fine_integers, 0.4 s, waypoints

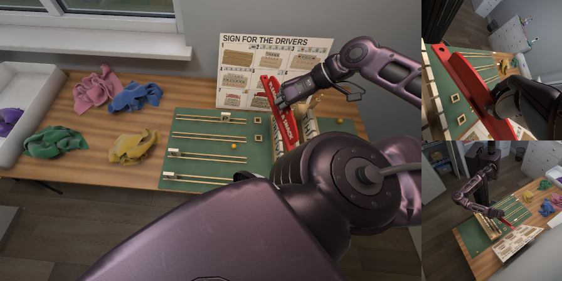R 260 -407 232, 25 -17 -95, 23 97 -11, 1, tips 14 35 103, 18 50 103, 3 47 101, -8 34 55, -18 33 50. Base. Head -32 64. Camera 101 -37 656, 37 -23 -90, -53 -85 0
25958,-40736,23193,3107,28426,-2086,133,1394,3469,10326,1776,4992,10331,306,4731,10070,-809,3411,5524,-1773,3291,4975,0,0,0,-5585,11155

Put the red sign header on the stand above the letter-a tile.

11719,-48172,28121,7707,28448,-3346,0,1480,4412,9947,1746,4459,10135,343,4341,9859,-811,3412,5529,-1723,3295,4917,-1,4,0,-5582,11155
